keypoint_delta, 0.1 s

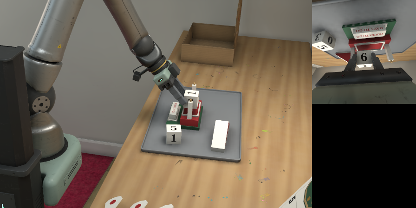R 108 712 1403, 63 77 -11, 18 -1 98, 44. Base. Camera 805, 1 47 88, 100 -2 0

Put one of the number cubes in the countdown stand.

R501509499503499511497501492 B500500500
